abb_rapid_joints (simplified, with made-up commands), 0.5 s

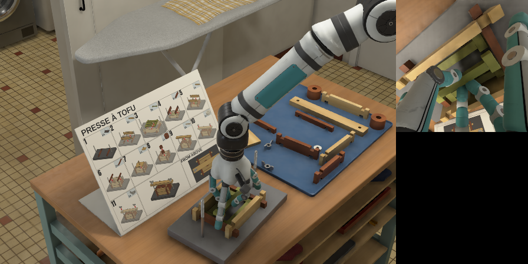R joints -35 63 74 0 43 38, 584 370 63, 1 0 -100, 100 -4 1, 12, tips 0 -14 147, 96 -32 142, 8 11 147, -8 12 146, -89 -29 145. Torso joints 888. Base. Camera 15 1333 1086, 46 -67 -59, -82 -57 -1
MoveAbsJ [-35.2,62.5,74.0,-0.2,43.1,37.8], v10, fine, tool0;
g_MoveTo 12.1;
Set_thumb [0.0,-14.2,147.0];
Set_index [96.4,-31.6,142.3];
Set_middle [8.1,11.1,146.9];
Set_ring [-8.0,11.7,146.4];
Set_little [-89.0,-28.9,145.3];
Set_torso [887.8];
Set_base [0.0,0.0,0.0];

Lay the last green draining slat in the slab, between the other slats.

MoveAbsJ [-35.3,63.8,72.7,-0.2,43.3,39.3], v20, fine, tool0;
g_MoveTo 0.0;
Set_thumb [0.0,-6.5,143.1];
Set_index [99.3,-32.9,140.5];
Set_middle [7.7,4.5,144.2];
Set_ring [-8.9,6.7,145.3];
Set_little [-89.3,-28.7,144.6];
